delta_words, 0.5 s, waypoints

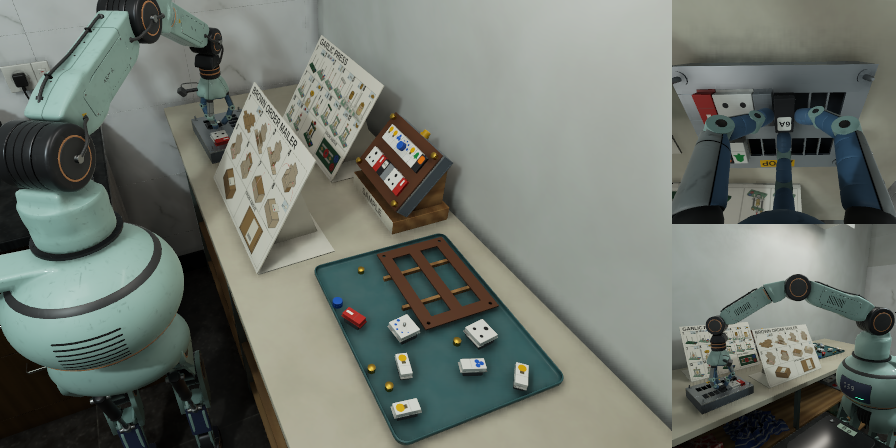R -372 726 1376, -2 100 0, 7 0 100, 27, tips 0 -22 146, 19 12 146, -17 10 145. Base. Camera 792, 0 64 77, 100 0 0

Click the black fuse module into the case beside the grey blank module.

R left 1 up 13 cw 1 open 5t500496500i501500500m498501500 B500500500
